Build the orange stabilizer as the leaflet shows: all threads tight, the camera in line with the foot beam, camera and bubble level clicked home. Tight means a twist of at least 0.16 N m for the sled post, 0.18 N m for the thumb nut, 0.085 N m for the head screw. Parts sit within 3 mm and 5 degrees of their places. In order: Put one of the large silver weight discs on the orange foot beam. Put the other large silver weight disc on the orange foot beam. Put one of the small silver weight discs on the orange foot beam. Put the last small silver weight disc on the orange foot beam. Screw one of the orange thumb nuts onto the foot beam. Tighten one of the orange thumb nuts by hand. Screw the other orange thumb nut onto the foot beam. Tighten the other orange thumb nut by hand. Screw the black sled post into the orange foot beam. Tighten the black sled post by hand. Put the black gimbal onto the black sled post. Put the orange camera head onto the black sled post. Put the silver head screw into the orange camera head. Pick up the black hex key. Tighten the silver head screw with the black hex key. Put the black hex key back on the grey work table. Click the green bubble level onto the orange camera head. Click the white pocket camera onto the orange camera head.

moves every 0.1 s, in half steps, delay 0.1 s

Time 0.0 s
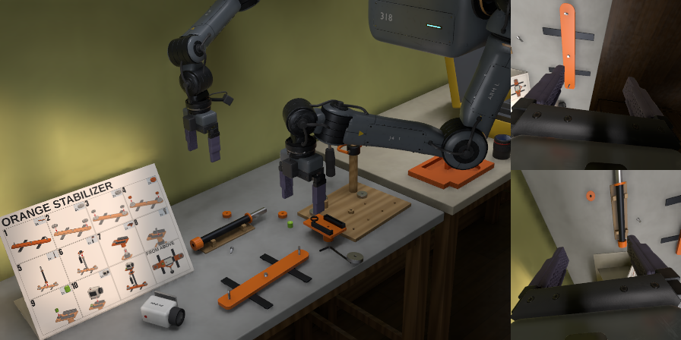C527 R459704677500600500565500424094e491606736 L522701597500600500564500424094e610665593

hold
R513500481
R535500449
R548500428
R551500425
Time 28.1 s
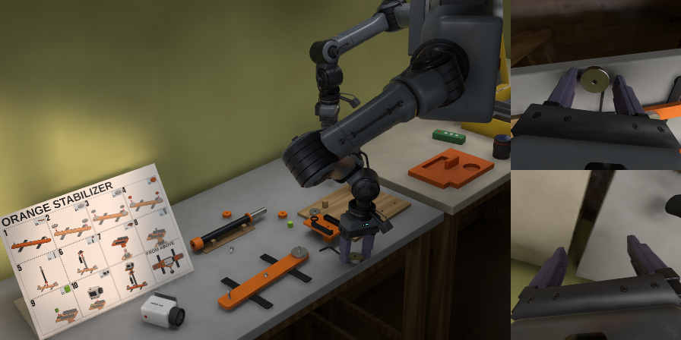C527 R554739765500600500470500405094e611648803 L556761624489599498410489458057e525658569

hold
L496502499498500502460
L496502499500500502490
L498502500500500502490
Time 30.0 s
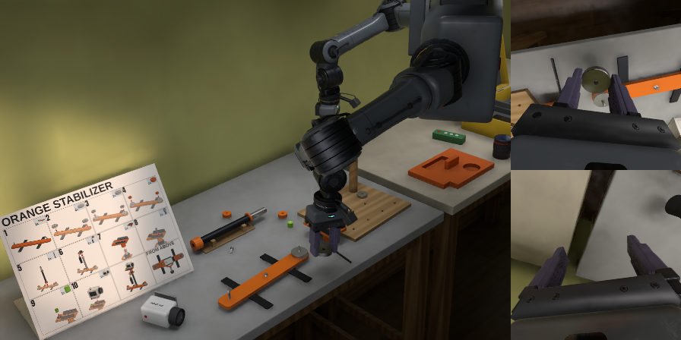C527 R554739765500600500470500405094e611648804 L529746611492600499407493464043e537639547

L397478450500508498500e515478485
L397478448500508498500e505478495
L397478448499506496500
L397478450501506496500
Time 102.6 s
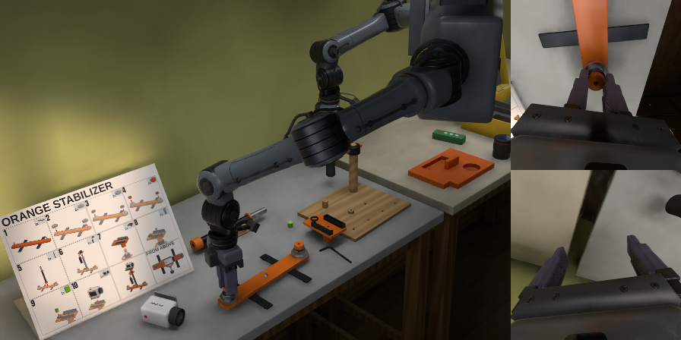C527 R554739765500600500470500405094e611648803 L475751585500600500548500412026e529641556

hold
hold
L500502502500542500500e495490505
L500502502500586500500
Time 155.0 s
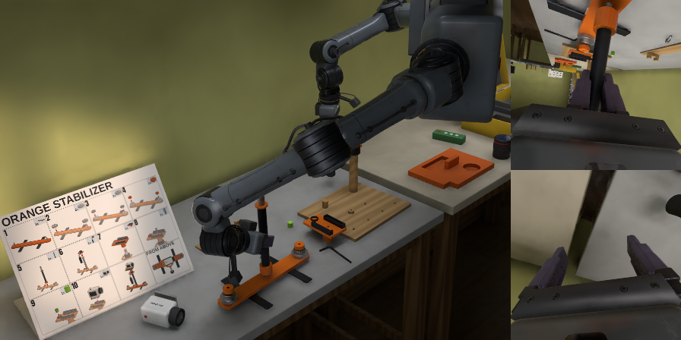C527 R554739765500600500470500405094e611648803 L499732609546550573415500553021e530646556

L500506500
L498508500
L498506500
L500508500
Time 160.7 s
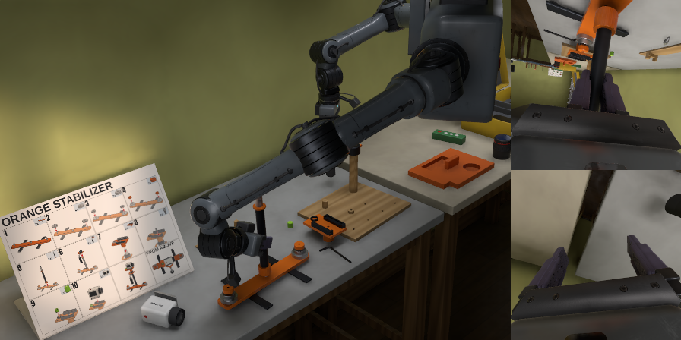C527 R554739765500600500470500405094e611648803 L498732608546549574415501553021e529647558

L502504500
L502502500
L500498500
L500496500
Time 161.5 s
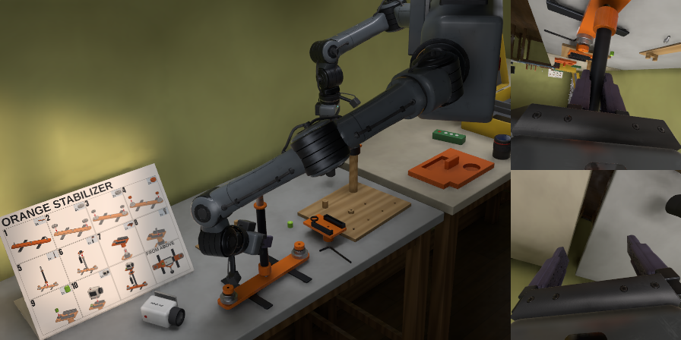C527 R554739765500600500470500405094e611648803 L498732608546550573415500553021e529646557

hold
hold
hold
L500498500
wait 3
L499500496
L497500494
hold
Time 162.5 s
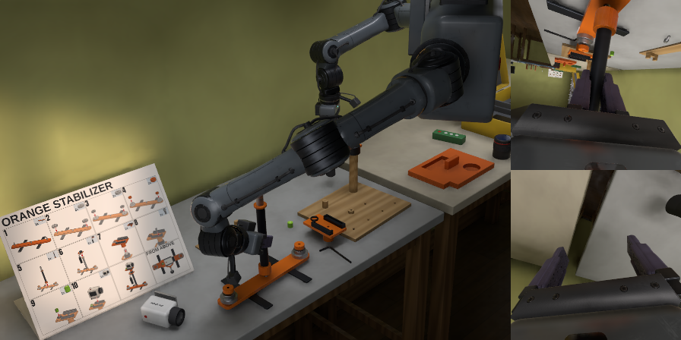C527 R554739765500600500470500405094e611648803 L498732608546550573415500553021e529646557

L500500498
hold
hold
L500502500
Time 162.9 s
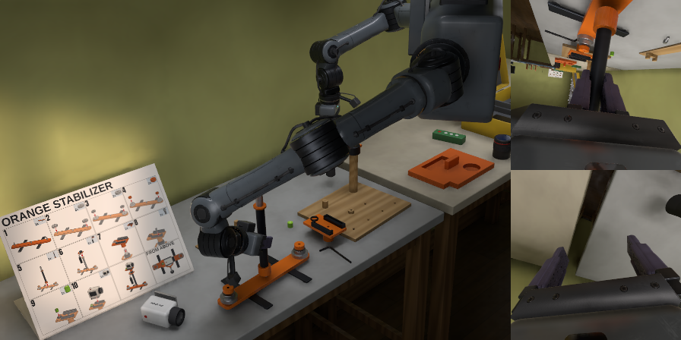C527 R554739765500600500470500405094e611648803 L498732608546550573415500553021e529646557

L500506500
L500508500
L500506500
L500508500
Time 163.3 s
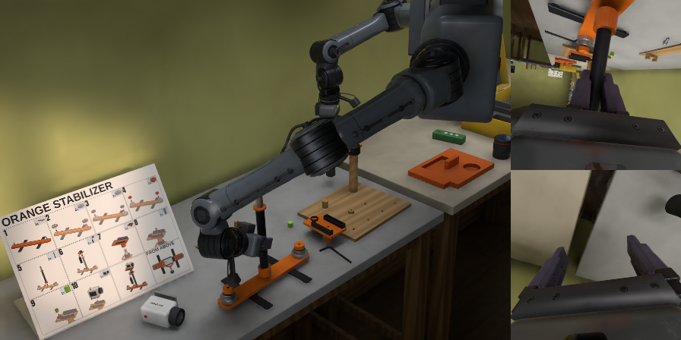C527 R554739765500600500470500405094e611648803 L498732608546549574415500553021e528646558

hold
hold
L500504502
L500502502
L500498500
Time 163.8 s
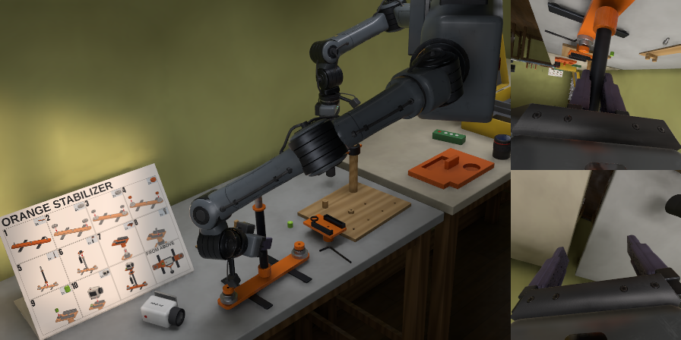C527 R554739765500600500470500405094e611648803 L498732608546550573415501553021e528646558

L500496500
hold
L500498500
L500498500
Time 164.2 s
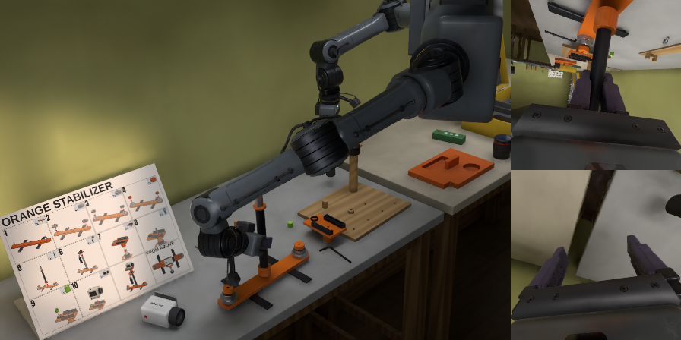C527 R554739765500600500470500405094e611648803 L498732608546550573415500553021e529646557

hold
hold
hold
L500498500
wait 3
L502500500
L504500499
L504500499
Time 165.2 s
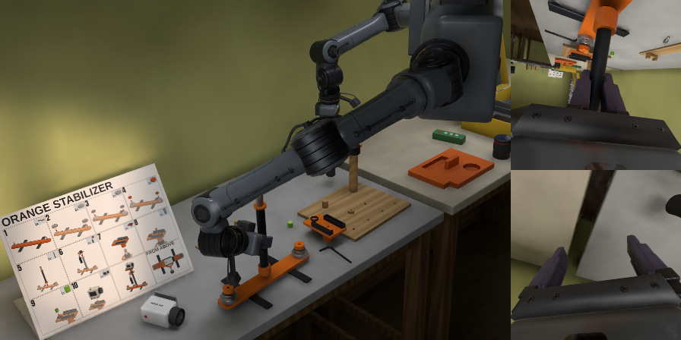C527 R554739765500600500470500405094e611648803 L498732608546550573415500553021e529646557

hold
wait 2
L502498500
hold
L500500500
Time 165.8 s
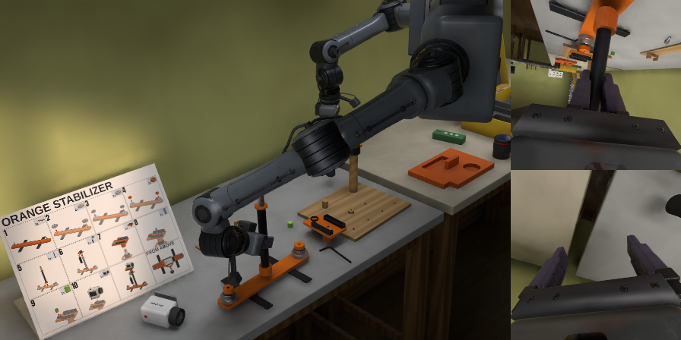C527 R554739765500600500470500405094e611648803 L499731608546550573415500553021e530646556

hold
hold
hold
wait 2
L498502500
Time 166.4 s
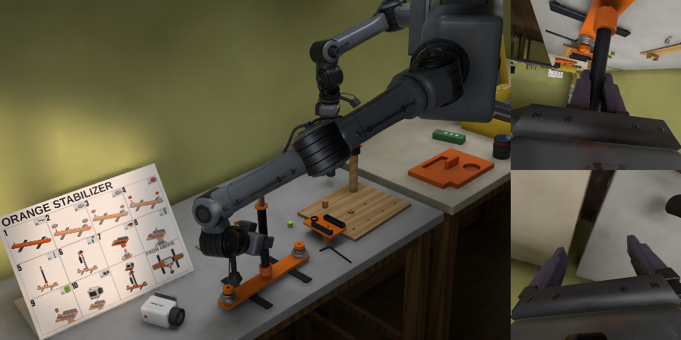C527 R554739765500600500470500405094e611648803 L499732608546550573415500553021e530646556

L498506498
L500508500
L500508500
hold
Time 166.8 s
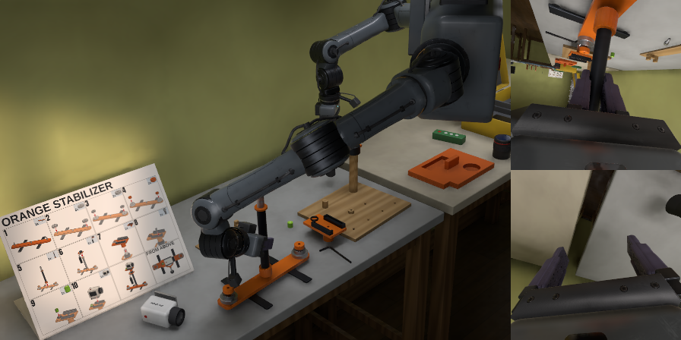C527 R554739765500600500470500405094e611648803 L499733608546550573415500553021e529646557

hold
L499500496
L499496496
L499494496
hold
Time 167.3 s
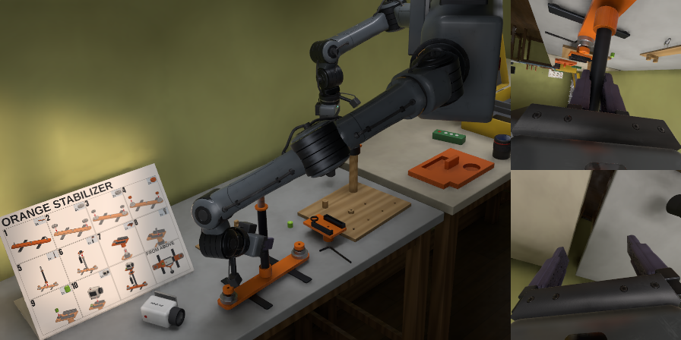C527 R554739765500600500470500405094e611648803 L499733608546550573415500553021e529646557

hold
hold
hold
L502504500
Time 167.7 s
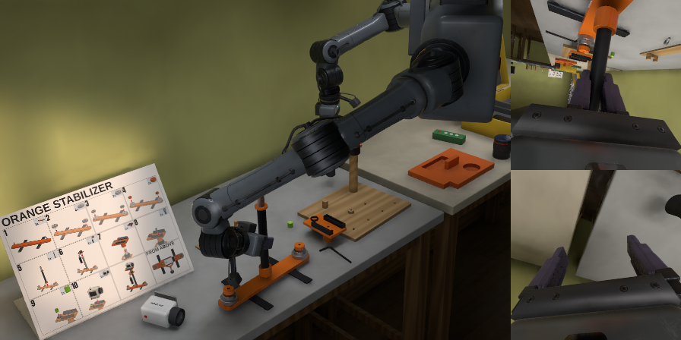C527 R554739765500600500470500405094e611648803 L498732608546550573415500553021e529646557

L502506500
hold
hold
hold
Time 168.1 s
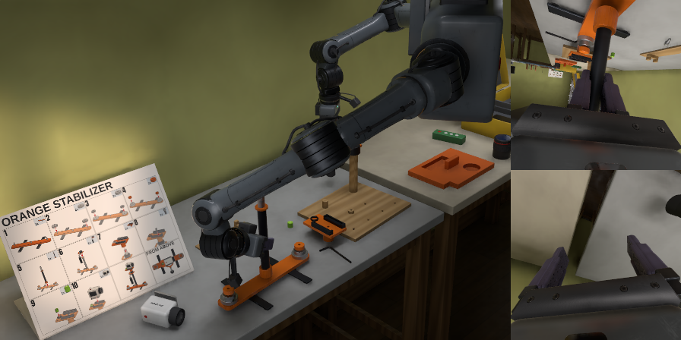C527 R554739765500600500470500405094e611648803 L499733608546550573415500553021e529646557

L500500500500500500515
hold
hold
hold
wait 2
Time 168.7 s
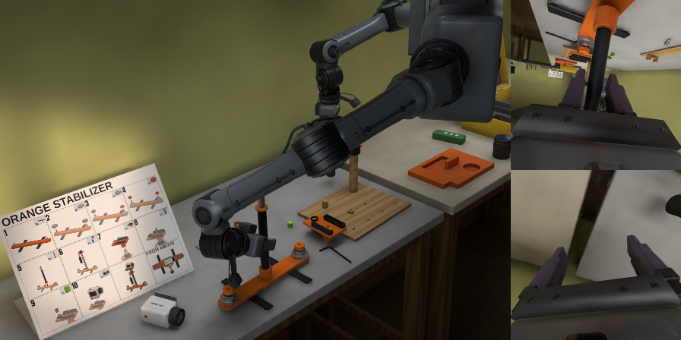C527 R554739765500600500470500405094e611648803 L499733608546550573415500553036e529646557

hold
hold
hold
L483482473
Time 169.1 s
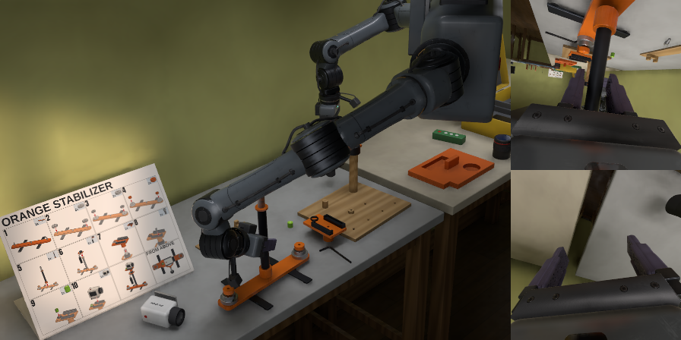C527 R554739765500600500470500405094e611648803 L499733608546550573415500553036e529646557

L468458447500500500506
L469430455
L483410475
L496396489
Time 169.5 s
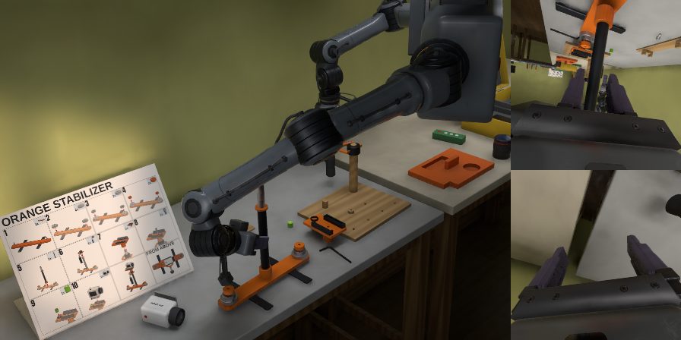C527 R554739765500600500470500405094e611648803 L493721599546550574415500553037e526636559

L500386498e520420474
L500384502499504504500
L503390504496510511500
L507412507489520527500
